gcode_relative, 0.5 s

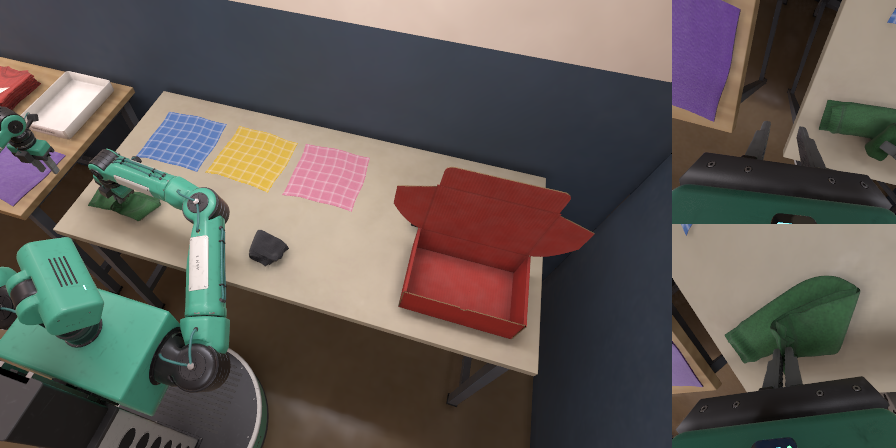R 508 328 884, 3 28 -96, -20 -94 -28, 5. L 510 569 948, -1 -1 -100, 14 -99 1, 39. Base. Camera -66 -609 2019, 52 16 -84, 30 -95 1

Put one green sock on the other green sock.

T1 G91 G1 X12.6 Y26.8 Z-32.6 A2.6 B-0.9 C5.4 S2.7
